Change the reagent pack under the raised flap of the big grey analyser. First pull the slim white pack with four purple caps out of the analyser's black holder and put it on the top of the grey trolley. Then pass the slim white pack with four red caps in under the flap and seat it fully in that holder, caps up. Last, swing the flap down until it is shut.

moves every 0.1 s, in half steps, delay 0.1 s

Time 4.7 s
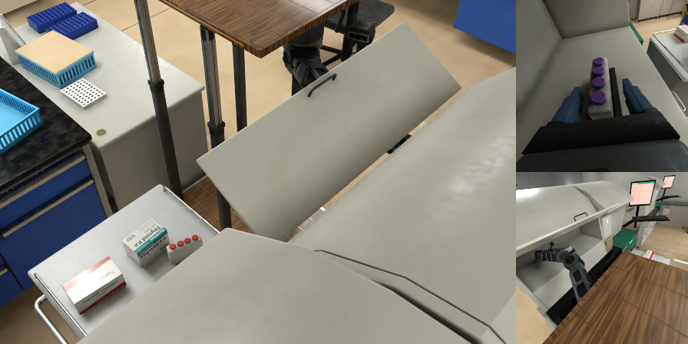C546 R597800481437539433427500569072e565769577

hold
hold
R499496502500500500460
R499496502500500500460
R499496504500500500460
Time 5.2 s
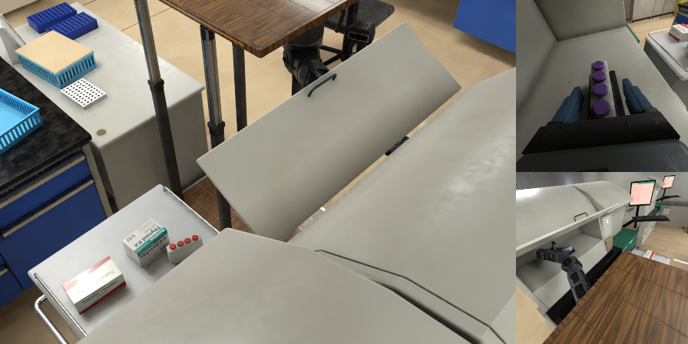C546 R596800479435539435429500570072e566770577

R499496504500500500460
R499496502500500500460
R499496502500500500460
R499496504498500499460
hold
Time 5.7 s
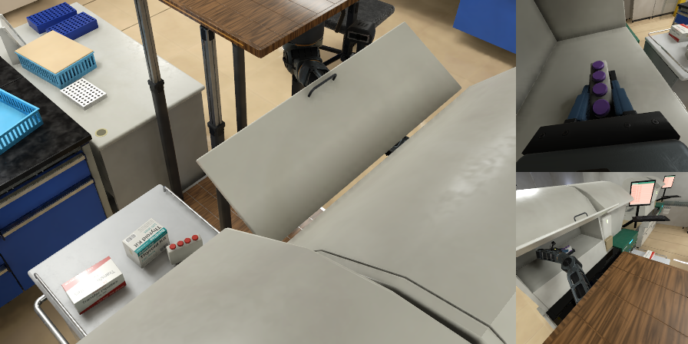C546 R596800479435539434429500570036e566770577

hold
hold
hold
R499496502500500500500
R497496501
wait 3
